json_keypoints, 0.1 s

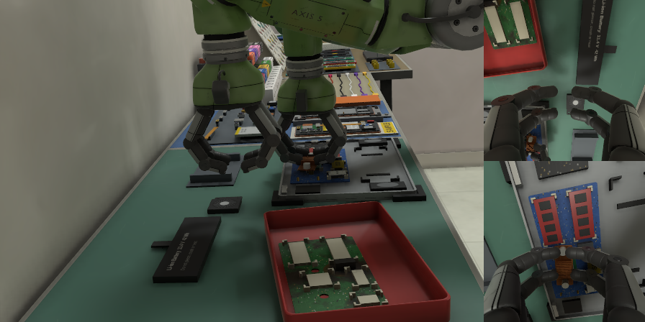R 430 67 19, -1 -6 -100, -99 17 0, 6, tips 19 -12 130, 18 9 130, -18 16 130, -18 -17 130. L 529 269 76, 0 0 -100, 100 -1 0, 18, tips 18 17 131, 18 -17 130, -18 -17 130, -18 17 130. Base. Camera 419 1044 324, 12 -95 -29, -99 -10 -8
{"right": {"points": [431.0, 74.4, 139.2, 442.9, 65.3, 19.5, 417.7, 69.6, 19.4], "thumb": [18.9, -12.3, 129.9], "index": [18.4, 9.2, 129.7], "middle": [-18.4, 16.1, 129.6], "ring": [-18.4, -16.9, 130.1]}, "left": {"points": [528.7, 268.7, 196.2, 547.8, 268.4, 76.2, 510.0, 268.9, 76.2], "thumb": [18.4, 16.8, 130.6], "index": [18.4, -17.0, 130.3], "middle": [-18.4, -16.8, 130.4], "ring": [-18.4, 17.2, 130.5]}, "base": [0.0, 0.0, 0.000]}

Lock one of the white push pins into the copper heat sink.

{"right": {"points": [430.6, 73.4, 138.4, 443.3, 64.3, 18.7, 416.0, 69.0, 18.6], "thumb": [18.9, -13.9, 130.0], "index": [18.4, 10.7, 129.6], "middle": [-18.4, 17.6, 129.7], "ring": [-18.4, -18.0, 130.2]}, "left": {"points": [528.9, 268.6, 196.2, 548.2, 268.3, 76.2, 510.0, 268.8, 76.1], "thumb": [18.4, 16.7, 130.6], "index": [18.4, -17.3, 130.1], "middle": [-18.4, -16.9, 130.3], "ring": [-18.4, 16.9, 130.4]}, "base": [0.1, -0.1, 0.000]}
